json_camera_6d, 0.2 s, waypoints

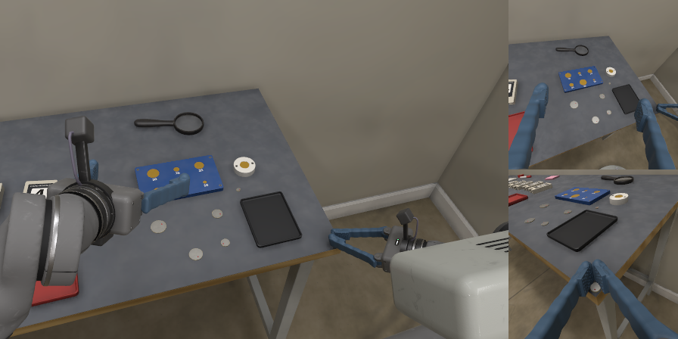R 185 155 1025, -86 -11 49, 44 -63 64, 0. L -173 13 663, 10 -21 97, 99 15 -7, 124. Camera 854, 10 -68 -73
{"right": {"position": [0.185, 0.155, 1.025], "rotation": [-0.240, -0.769, -0.593, 0.443, -0.630, 0.637], "gripper": 0.000}, "left": {"position": [-0.173, 0.013, 0.663], "rotation": [0.128, -0.967, -0.221, 0.987, 0.146, -0.068], "gripper": 0.124}}

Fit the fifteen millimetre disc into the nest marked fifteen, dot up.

{"right": {"position": [0.187, 0.157, 1.025], "rotation": [-0.247, -0.769, -0.589, 0.442, -0.631, 0.638], "gripper": 0.000}, "left": {"position": [-0.173, 0.013, 0.663], "rotation": [0.128, -0.967, -0.220, 0.987, 0.146, -0.068], "gripper": 0.124}}
